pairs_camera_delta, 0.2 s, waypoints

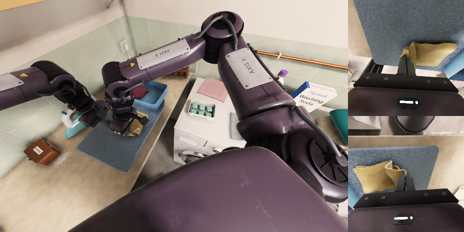R -213 75 529, -20 65 74, -29 68 -67, 4. L -296 49 549, 30 63 72, 31 -78 55, 3. Base. Camera 1491, 0 -58 -82

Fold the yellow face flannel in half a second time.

R: position x=+13 y=-26 z=+12 rotation rx=-4.6 ry=-0.8 rz=+0.5 grip=-4 | L: position x=+9 y=-28 z=+11 rotation rx=+0.0 ry=-0.4 rz=+0.4 grip=-2 | base forward=+0 left=+0 turn_left=+0.0
